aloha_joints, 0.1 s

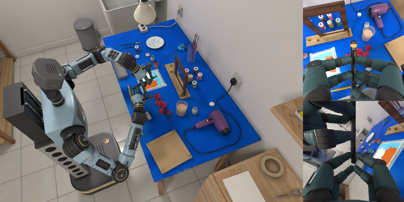R joints 28 31 -32 118 87 -37 111, 485 29 196, 34 94 1, 53 -19 -82, 5, tips 19 -11 130, 19 10 131, -19 5 130, -19 -5 130. L joints 90 20 -64 94 64 -94 137, 558 11 230, 54 -19 -82, -34 -94 -1, 2, tips 19 9 107, 19 -9 107, -19 -9 107, -19 9 107. Torso joints 525. Base. Camera 304 -738 1185, 18 53 -83, 93 -38 -5
[1.574, 0.355, -1.110, 1.645, 1.120, -1.641, 2.388, 0.02, 0.019, 0.009, 0.107, 0.019, -0.009, 0.107, -0.019, -0.009, 0.107, -0.019, 0.009, 0.107, 0.494, 0.538, -0.551, 2.055, 1.518, -0.638, 1.946, 0.04, 0.019, -0.011, 0.130, 0.019, 0.010, 0.131, -0.019, 0.005, 0.130, -0.019, -0.005, 0.130, 0.525, 0.000, 0.000, 0.000]

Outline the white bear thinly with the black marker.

[1.576, 0.354, -1.109, 1.640, 1.120, -1.641, 2.387, 0.00, 0.019, -0.001, 0.100, 0.019, 0.006, 0.095, -0.019, 0.006, 0.095, -0.019, -0.006, 0.093, 0.477, 0.541, -0.558, 2.071, 1.506, -0.629, 1.949, 0.00, 0.019, 0.004, 0.123, 0.019, -0.012, 0.119, -0.019, -0.014, 0.118, -0.019, 0.015, 0.118, 0.525, 0.000, 0.000, 0.000]
